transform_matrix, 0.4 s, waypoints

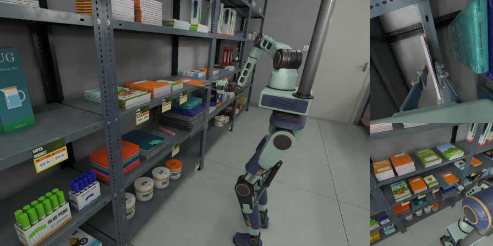R 610 -289 948, 100 0 0, 0 -1 -100, 24. Base. Camera -66 1200 1263, 45 -81 -38, -86 -51 5
matrix: 0.000 0.004 1.000 0.610 -1.000 -0.007 0.000 -0.289 0.007 -1.000 0.004 0.948; gripper: 0.024
base: 0.000 0.000 0.000

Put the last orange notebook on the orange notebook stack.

matrix: -0.002 0.002 1.000 0.610 -1.000 -0.007 -0.001 -0.289 0.007 -1.000 0.002 0.947; gripper: 0.000
